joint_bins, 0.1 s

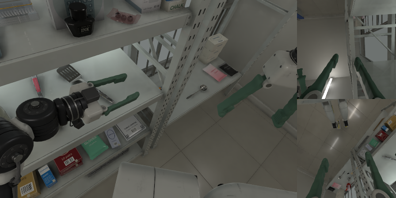R joints 169 -5 -88 91 -84 54 -169, 348 66 390, 0 0 -100, 0 100 0, 124. L joints 16 45 57 139 -71 18 68, 448 374 286, 73 -66 -18, 69 69 24, 56. Torso joints 479. Camera 92 329 699, 62 -5 -78, 12 -98 15

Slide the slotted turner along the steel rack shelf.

128 128 128 128 128 128 128 255 129 119 118 118 133 117 100 115 128
